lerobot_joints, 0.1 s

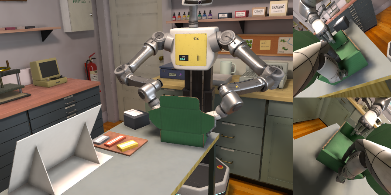R joints 54 32 -63 92 79 -59 -33, 605 -3 49, 3 -4 -100, -6 100 -4, 11, tips 17 32 122, 18 71 124, 7 47 78, -11 43 70. L joints 37 52 -45 96 98 -59 -57, 591 207 46, 1 -14 -99, -4 99 -14, 0, tips 16 -35 133, 18 -53 134, 7 -49 68, -11 -47 60. Torso joints 802. Base. Camera 1818 476 637, -86 -42 -30, -42 91 -5
{"right_j1.pos": 53.8, "right_j2.pos": 31.7, "right_j3.pos": -62.9, "right_j4.pos": 92.3, "right_j5.pos": 78.7, "right_j6.pos": -58.7, "right_j7.pos": -33.5, "right_grip.pos": 10, "right_thumb_x.pos": 16.6, "right_thumb_y.pos": 32.0, "right_thumb_z.pos": 121.9, "right_index_x.pos": 17.8, "right_index_y.pos": 71.1, "right_index_z.pos": 123.6, "right_middle_x.pos": 6.9, "right_middle_y.pos": 46.9, "right_middle_z.pos": 78.3, "right_ring_x.pos": -10.6, "right_ring_y.pos": 43.3, "right_ring_z.pos": 70.1, "left_j1.pos": 37.2, "left_j2.pos": 51.6, "left_j3.pos": -45.2, "left_j4.pos": 96.1, "left_j5.pos": 98.2, "left_j6.pos": -59.3, "left_j7.pos": -56.6, "left_grip.pos": 0, "left_thumb_x.pos": 16.0, "left_thumb_y.pos": -34.9, "left_thumb_z.pos": 133.4, "left_index_x.pos": 18.4, "left_index_y.pos": -53.5, "left_index_z.pos": 134.3, "left_middle_x.pos": 7.0, "left_middle_y.pos": -48.8, "left_middle_z.pos": 67.8, "left_ring_x.pos": -11.2, "left_ring_y.pos": -47.0, "left_ring_z.pos": 60.2, "t1.pos": 802.0, "forward.pos": 0.0, "left.pos": 0.0, "turn_left.pos": 0.0}

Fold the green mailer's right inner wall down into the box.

{"right_j1.pos": 55.8, "right_j2.pos": 30.2, "right_j3.pos": -65.2, "right_j4.pos": 91.2, "right_j5.pos": 76.3, "right_j6.pos": -61.5, "right_j7.pos": -30.5, "right_grip.pos": 14, "right_thumb_x.pos": 16.9, "right_thumb_y.pos": 29.0, "right_thumb_z.pos": 122.5, "right_index_x.pos": 17.9, "right_index_y.pos": 72.5, "right_index_z.pos": 123.8, "right_middle_x.pos": 6.9, "right_middle_y.pos": 47.0, "right_middle_z.pos": 80.2, "right_ring_x.pos": -10.6, "right_ring_y.pos": 43.1, "right_ring_z.pos": 71.1, "left_j1.pos": 36.8, "left_j2.pos": 51.0, "left_j3.pos": -45.4, "left_j4.pos": 95.2, "left_j5.pos": 98.4, "left_j6.pos": -59.3, "left_j7.pos": -57.5, "left_grip.pos": 0, "left_thumb_x.pos": 20.7, "left_thumb_y.pos": -75.8, "left_thumb_z.pos": 112.8, "left_index_x.pos": 26.8, "left_index_y.pos": -16.5, "left_index_z.pos": 108.9, "left_middle_x.pos": 7.0, "left_middle_y.pos": -48.4, "left_middle_z.pos": 68.3, "left_ring_x.pos": -11.2, "left_ring_y.pos": -46.5, "left_ring_z.pos": 60.4, "t1.pos": 801.3, "forward.pos": 0.0, "left.pos": -0.1, "turn_left.pos": 0.0}
